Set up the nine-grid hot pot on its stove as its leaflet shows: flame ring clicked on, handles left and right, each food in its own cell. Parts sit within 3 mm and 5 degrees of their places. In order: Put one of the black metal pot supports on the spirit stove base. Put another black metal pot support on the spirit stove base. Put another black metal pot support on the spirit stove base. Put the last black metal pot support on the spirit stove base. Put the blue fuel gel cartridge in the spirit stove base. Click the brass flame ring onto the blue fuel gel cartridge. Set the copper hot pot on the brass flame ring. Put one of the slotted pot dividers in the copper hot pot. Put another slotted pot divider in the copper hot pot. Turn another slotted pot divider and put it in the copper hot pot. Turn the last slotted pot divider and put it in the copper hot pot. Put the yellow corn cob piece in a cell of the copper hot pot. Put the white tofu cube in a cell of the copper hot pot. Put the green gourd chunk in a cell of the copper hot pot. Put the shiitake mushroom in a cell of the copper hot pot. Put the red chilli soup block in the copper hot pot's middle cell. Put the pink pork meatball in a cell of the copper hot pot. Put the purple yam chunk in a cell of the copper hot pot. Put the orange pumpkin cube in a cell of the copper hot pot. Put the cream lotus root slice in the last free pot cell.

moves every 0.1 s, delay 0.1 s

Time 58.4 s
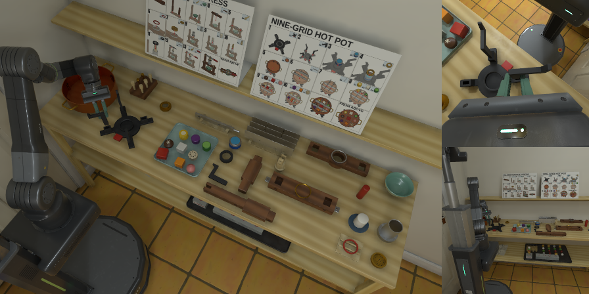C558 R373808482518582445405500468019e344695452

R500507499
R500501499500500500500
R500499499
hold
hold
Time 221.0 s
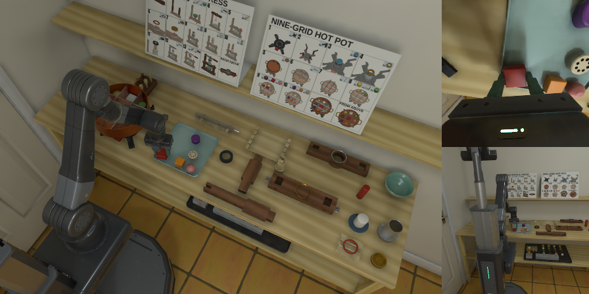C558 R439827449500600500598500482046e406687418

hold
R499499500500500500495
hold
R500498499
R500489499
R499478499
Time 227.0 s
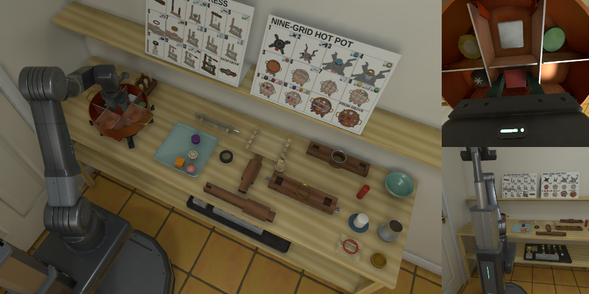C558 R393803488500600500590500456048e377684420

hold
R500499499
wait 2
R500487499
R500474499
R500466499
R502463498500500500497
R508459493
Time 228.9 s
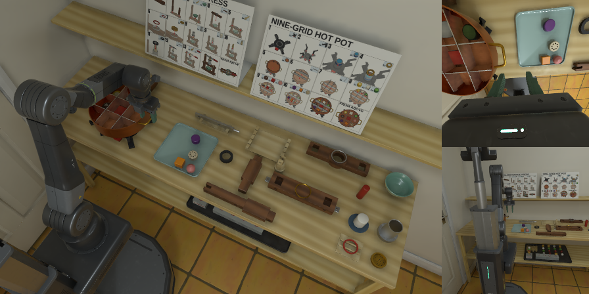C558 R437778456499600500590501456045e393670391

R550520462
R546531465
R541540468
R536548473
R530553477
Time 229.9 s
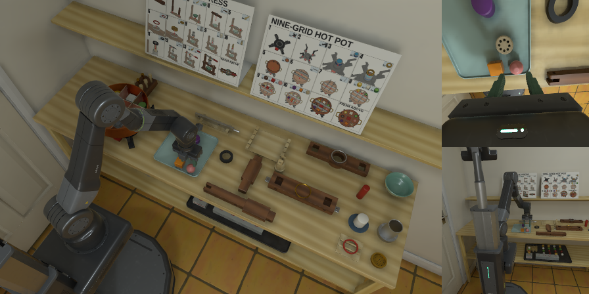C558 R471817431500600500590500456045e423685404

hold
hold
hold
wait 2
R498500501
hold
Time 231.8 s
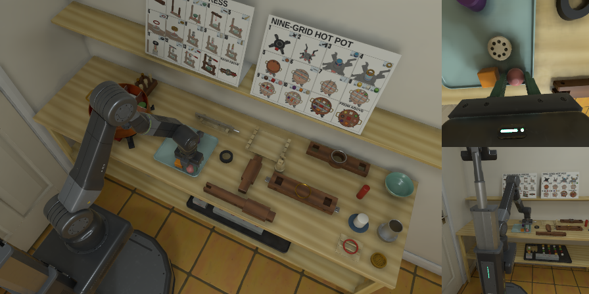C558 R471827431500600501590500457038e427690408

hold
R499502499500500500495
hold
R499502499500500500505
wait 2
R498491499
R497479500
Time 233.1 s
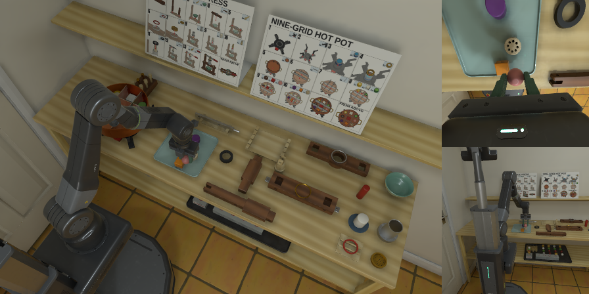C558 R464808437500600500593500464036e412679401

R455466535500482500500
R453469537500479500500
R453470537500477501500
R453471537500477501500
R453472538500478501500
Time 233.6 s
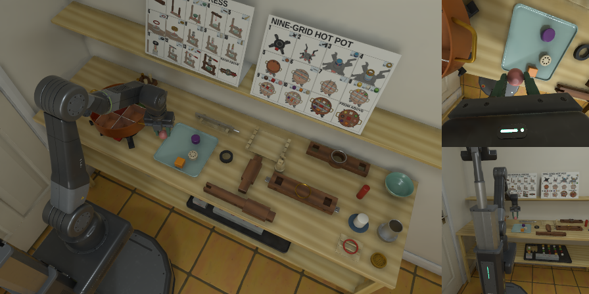C558 R439791456500600500600500500036e395673399

R452474538500481500500
R452479538501484500500
R456490535501489501500
R463503529500493501500
R477514519500495501500
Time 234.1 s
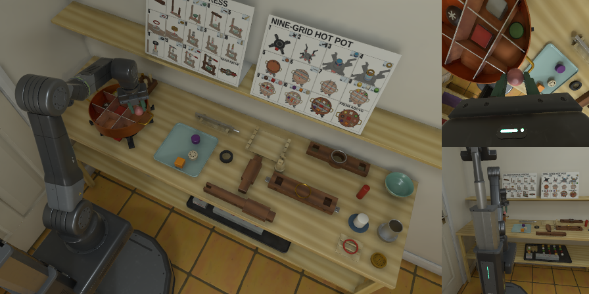C558 R415781476500600500596500529036e385674404

R490517508
R498512501
hold
hold
hold
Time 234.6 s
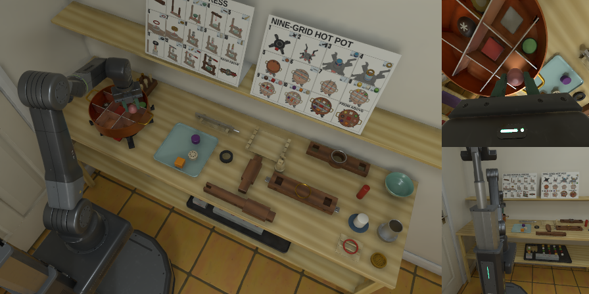C558 R410787480500600500595500532036e384676407

hold
hold
hold
R501499498
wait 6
R500500499500499500500
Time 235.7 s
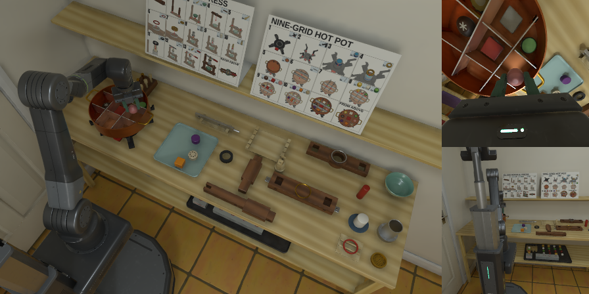C558 R411787480500600500595500532036e385676407

R500502500
R500511500
R500520499
R500524499
R500524499
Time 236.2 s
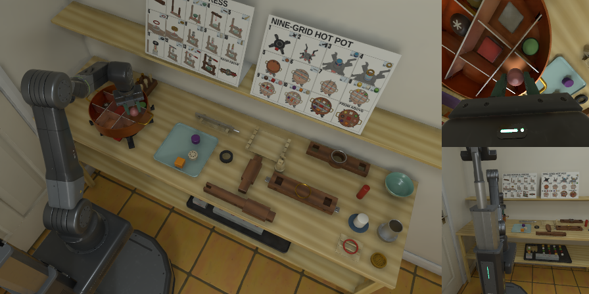C558 R411794480500600500595500533036e385679412

R500521499
R500516498
R500512499
R500510499501500499510
R499506499500500500508
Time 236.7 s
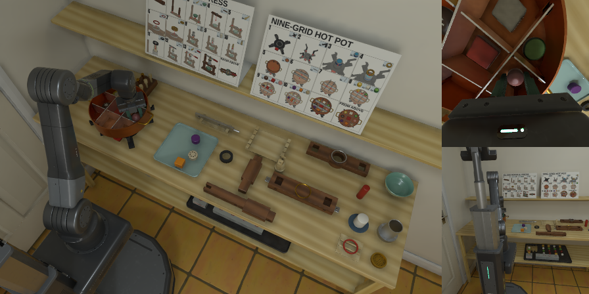C558 R411804480500600500595500533036e386682417

R499501499500500500500
hold
hold
hold
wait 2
R500487499
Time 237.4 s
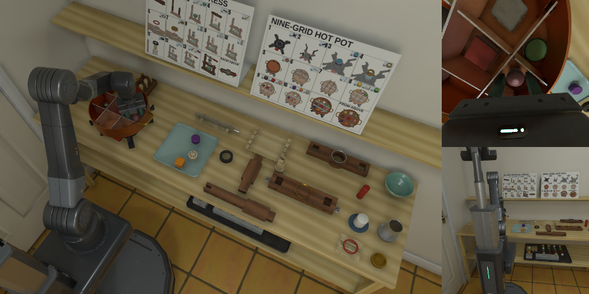C558 R411804480500600500595500533044e386682417

R500474499
R500465498
R501462499500500500511
R505458499500499500500
R513457497499498500500
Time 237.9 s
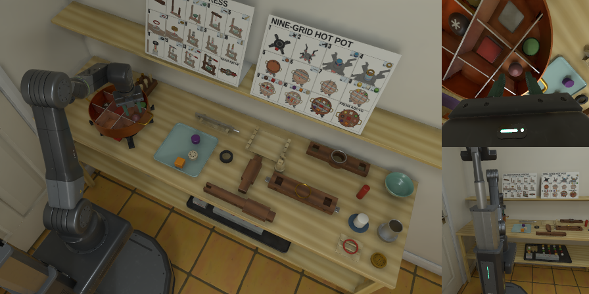C558 R411788480500600500594500533044e385676407

R534467493498498499500
R553481491498497499500
R564493489498495499500
R567499488497494499500
R566506488496493498500
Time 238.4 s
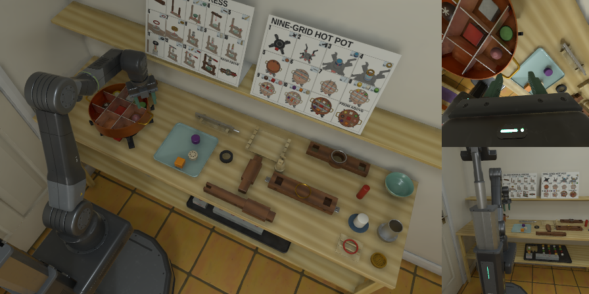C558 R435776476501600497592500539055e395677406

R564515489496492497500
R556529489496492497500
R548542490497493498500
R538553493497494498500
R529558495498495498500
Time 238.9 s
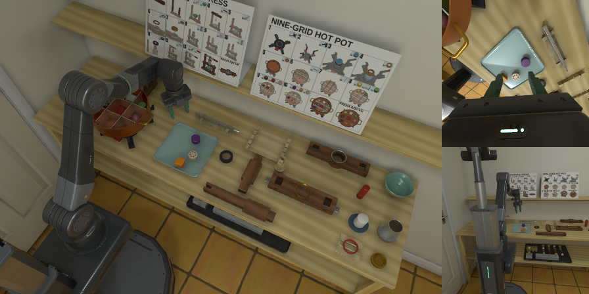C558 R466791471505599491586500551055e412688417

R519557497499496498500
R512552497499497498500
R506540498
R502527499500499499500
R499513499
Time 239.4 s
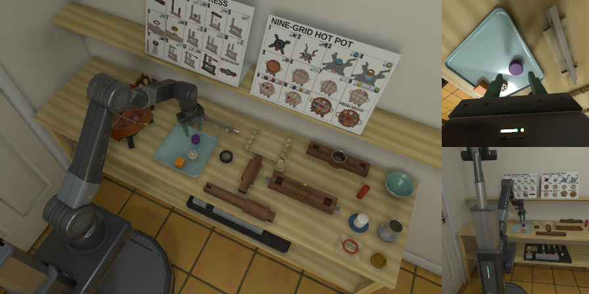C558 R474817470507599488583500556055e420700426

hold
R499499500
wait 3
R499499500
hold
hold
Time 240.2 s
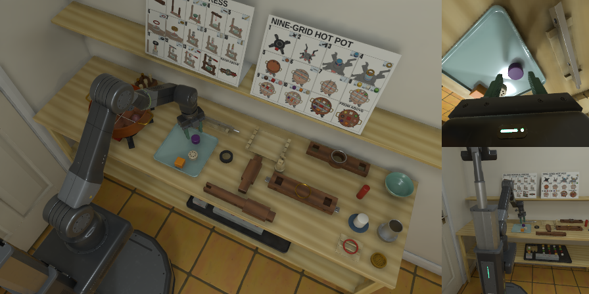C558 R474820470508599488583500556055e420701427

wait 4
R499507500
R500514500500500500495
R500516500
R500512499
R499506499
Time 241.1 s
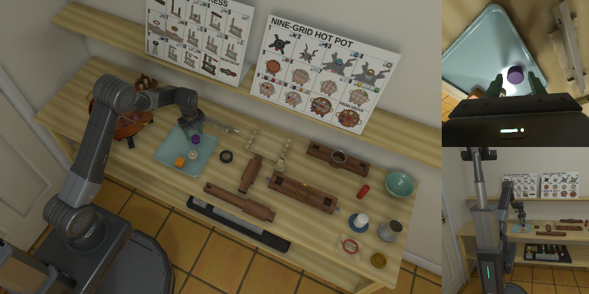C558 R474825470508599488583500556050e422704429

R499502499500500500495
hold
R499499499500500500495
hold
R499499499501500500495
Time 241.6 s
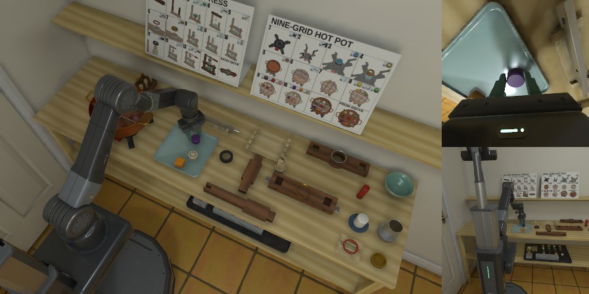C558 R474826470508599488583500556040e422705429

hold
R500500500500500500500
R500500500
R499498500500500500495
R499489499
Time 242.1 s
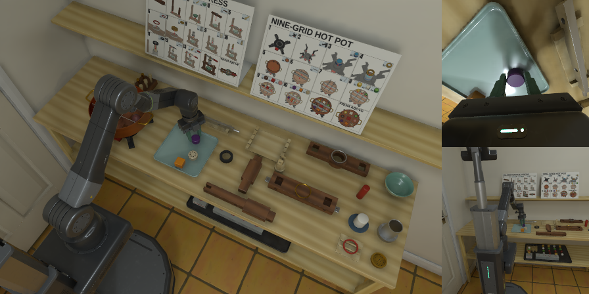C558 R474826470508599489583500556039e422704429

R499477499
R496465500500498500500
R492457500500495500500
R483449501500492500500
R475443502500491500500
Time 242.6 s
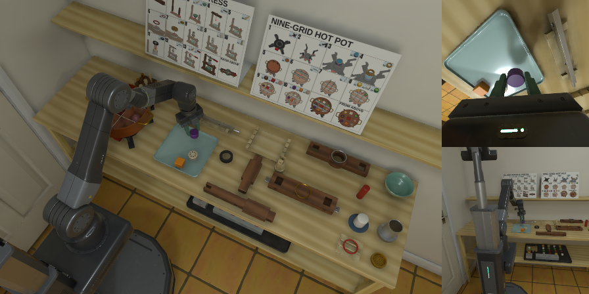C558 R472810470508599489580500560039e415694422

R468442503500488500500
R463445503499485500500
R456451504499481500500
R450457504500478500500
R444466505500476501500
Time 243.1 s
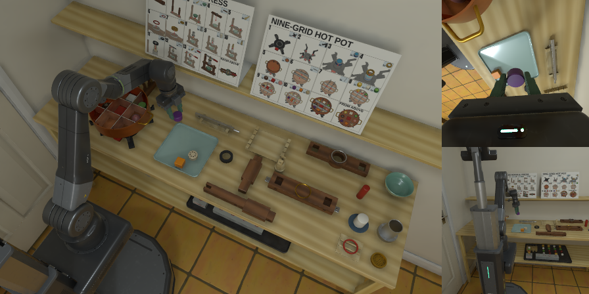C558 R452781472512599492560500580039e398678408

R440475505500474501500
R437485507500473500500
R435491506500472500500
R434496506500473501500
R433499506500475501500
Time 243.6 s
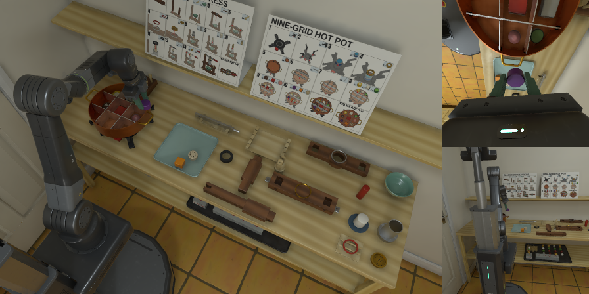C558 R418771476515599498514500599039e382672398

R433500506500478501500
R433500506500481501500
R434502506500484501500
R436506506500487501500
R448517505500491501500
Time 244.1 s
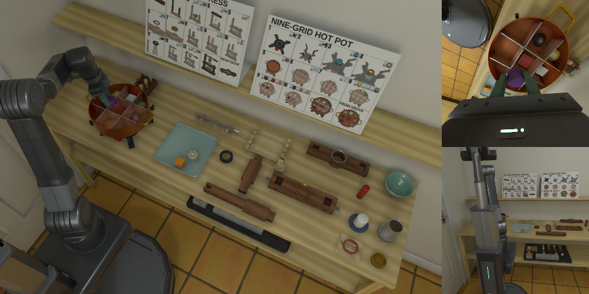C558 R382772479514599503477500597039e370671396

R462528503501494501500
R479530502501496501500
R492524500500497501500
R499513499
R501504499
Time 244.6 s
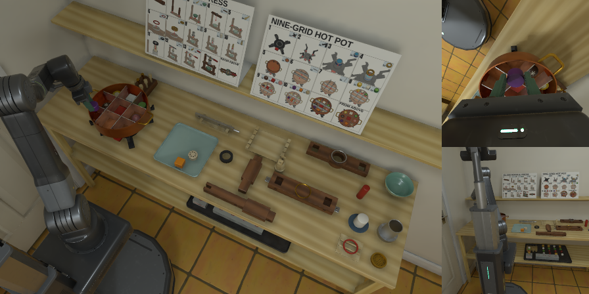C558 R368785480513599504467500594039e365674402

hold
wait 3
R501499499
R502499499
hold
hold
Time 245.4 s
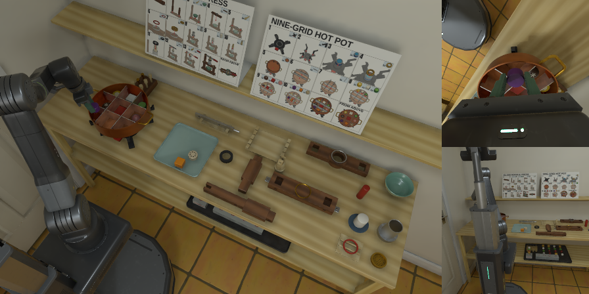C558 R369785480513599504467500595039e365674402

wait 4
R500500498501500499500
R500502498
R501511498
R501520499500501500500
R501525500
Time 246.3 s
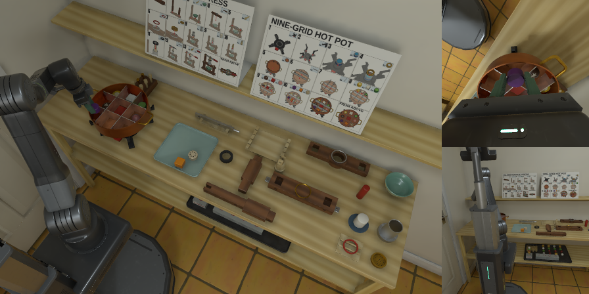C558 R369789480514599505468500595039e364675404

R500525500
R501522499
R501518499
R501514498
R500511498500500500510
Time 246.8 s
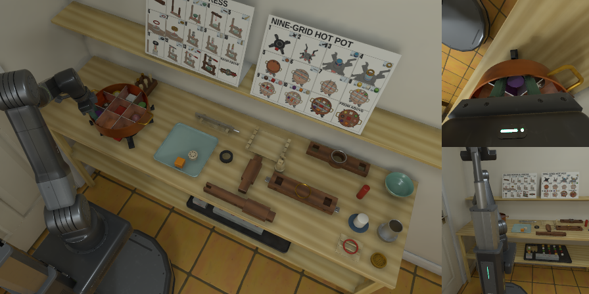C558 R369801480514599505468500595039e362679411

R500505499500500500503
hold
hold
hold
hold
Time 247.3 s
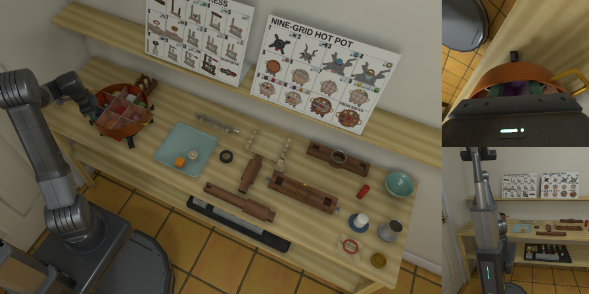C558 R369803480514599505468500595042e362680412

hold
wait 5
R501490499
R501479499
R500473498
R500472498500500500510
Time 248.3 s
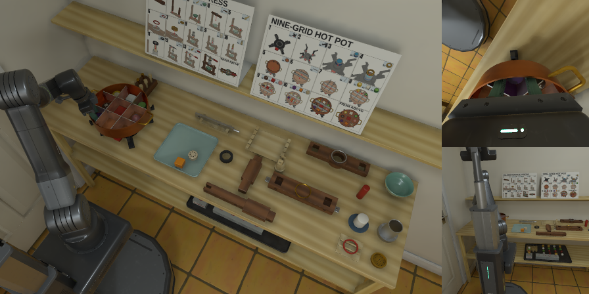C558 R369797480514599505468500595042e363677408

R502469498500502500500
R506467497500505500500
R520466490501509501500
R535469483501514501500
R550480475501520501500
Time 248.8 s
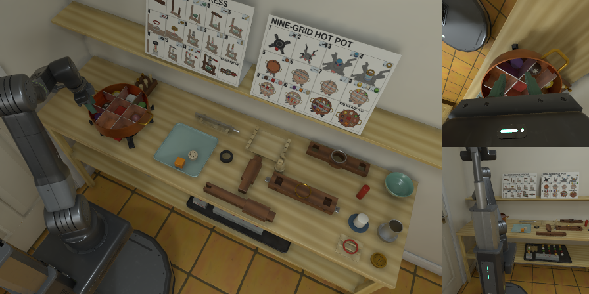C558 R374780478513599504478499598042e369671396

R557493472501526501500
R560499471502533502500
R560500471502539502500
R559500471502543502500
R556501472502545502500
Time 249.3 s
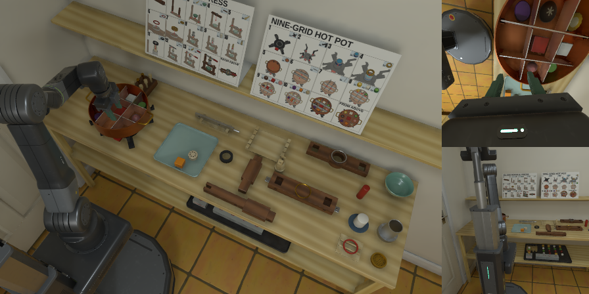C558 R405777463511599500536496593052e380668388

R553503474502546502500
R551506475502547502500
R552512475502547502500
R552519475502546502500
R550530476502543501500
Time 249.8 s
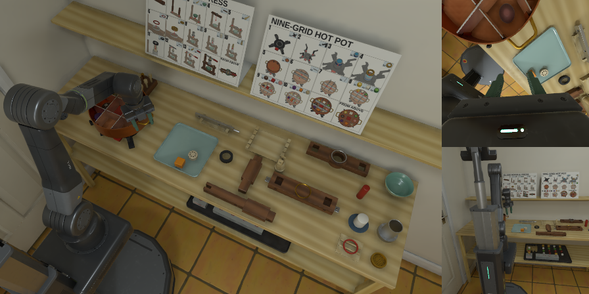C558 R433781450504600498594497533052e391669389

R547539478502539501500
R541547480502532501500
R535552483501526501500
R526552488501520500500
R518549492501515500500
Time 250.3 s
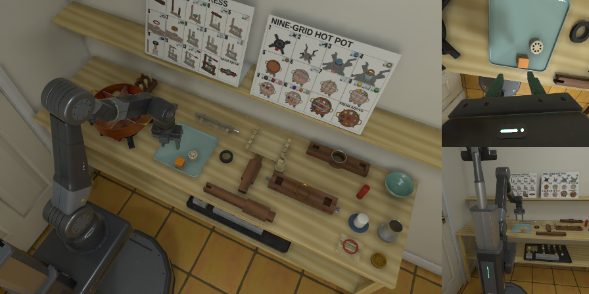C558 R456804439500600499596500472052e410678401

R509538495501509500500
R503527498501505500500
R499513499
R499504499
hold
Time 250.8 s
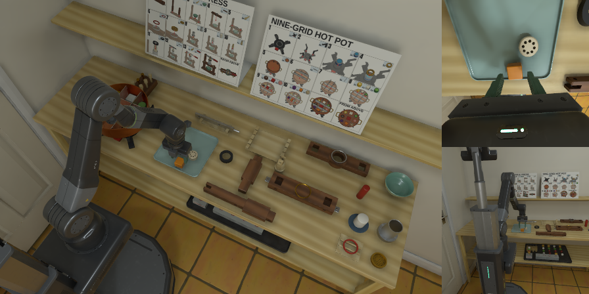C558 R459820438500600501592501460052e417684408

hold
hold
R499499500
R498499501
hold
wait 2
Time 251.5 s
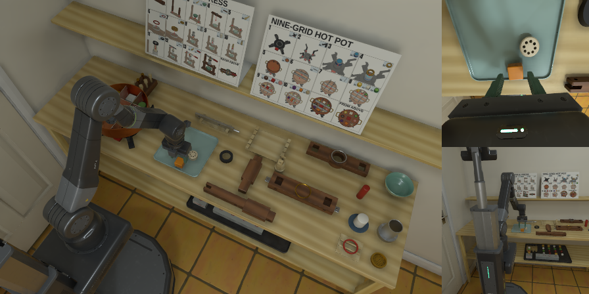C558 R459820438500600501592500460052e416684408

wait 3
R499507499
R499514499499500500495
R500516499
R499513499
R499507499
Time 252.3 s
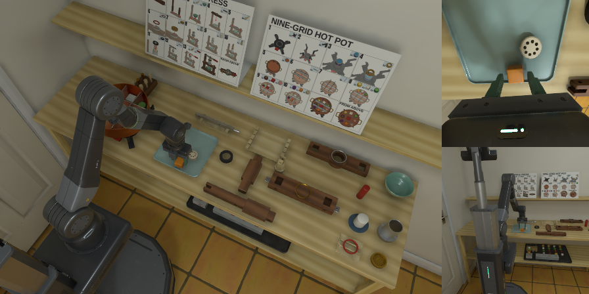C558 R459825438500600500592500461052e419688412

R499502499501500499495
hold
R499499499500500500495
R500499500
R500499500500500500495
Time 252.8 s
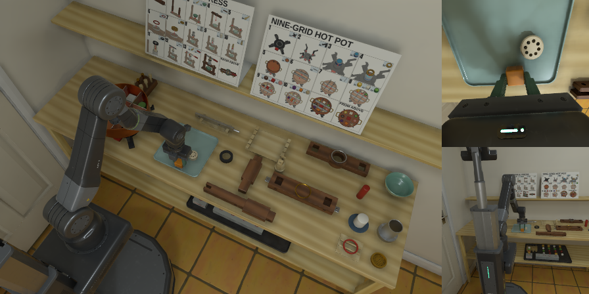C558 R459826438500600500592500461037e419688412

hold
R499499499500500500495
hold
R499498500
R499489500
R499478500
R497468500
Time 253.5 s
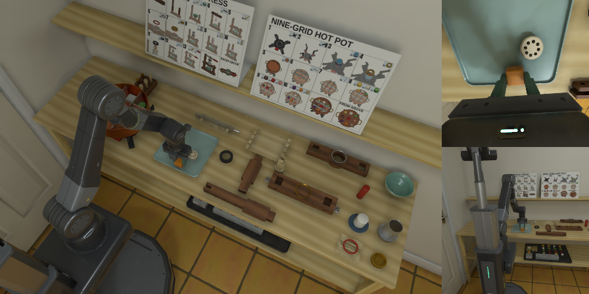C558 R459823438500600500592500461036e417686409

R494460501
R489451504500501500500
R483445507
R477442509
R472443511
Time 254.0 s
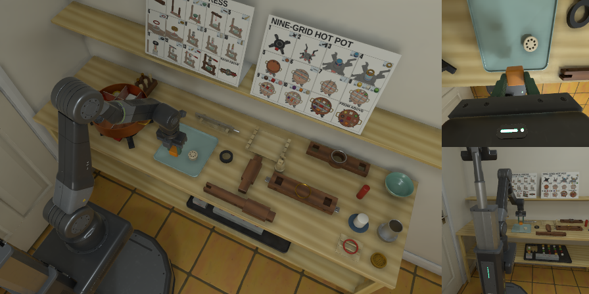C558 R453799440500600500592500460036e402673395

R466448514500501500500
R460454517
R453464520500501501500
R448474523500501501500
R444486525500501501500
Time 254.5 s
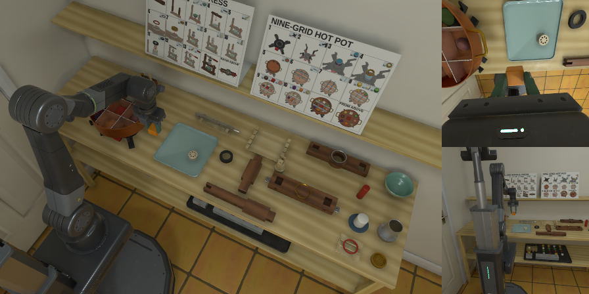C558 R432774449501600500591499458036e387667383

R442494525500501501500
R441498526
R440500526500501500500
R440502526
R443506524501501501500
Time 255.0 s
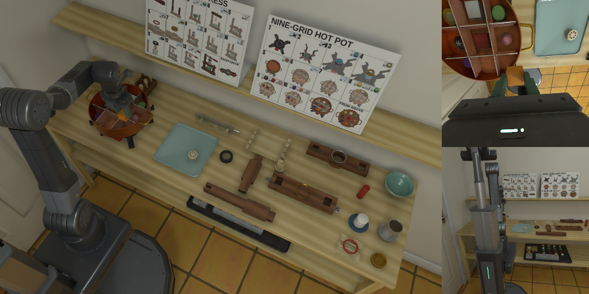C558 R398772464501600499590499456036e379667386

R456519519
R470531513
R485532507
R495524502
R500512499
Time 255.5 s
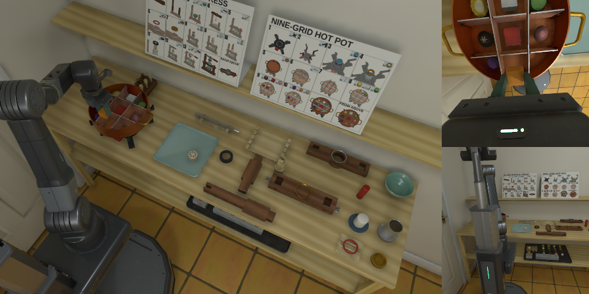C558 R384783471500600500590500456036e374671396

R500504499
hold
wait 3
R501499499
R502499498
hold
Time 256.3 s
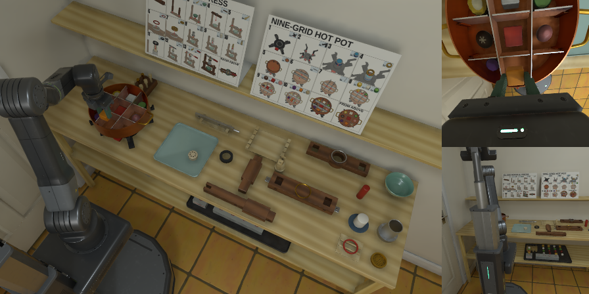C558 R384785471500600500590500456036e374671397

hold
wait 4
R500500499
R500502499
R500511499
R500520499
